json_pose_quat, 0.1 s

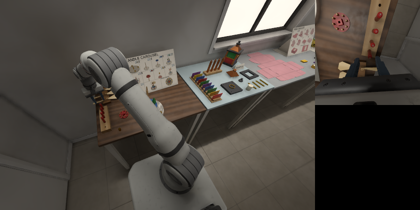R 632 303 129, 0 0 -100, -29 96 0, 42. Base. Camera -4 123 728, 59 -22 -78, -36 -93 0
{"arm": {"position": [0.632, 0.303, 0.129], "rotation": [0.000, -0.149, 0.989, -0.002], "gripper": 0.042}, "base": [0.000, 0.000, 0.000]}

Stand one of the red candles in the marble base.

{"arm": {"position": [0.635, 0.311, 0.121], "rotation": [-0.002, -0.142, 0.990, -0.004]}}
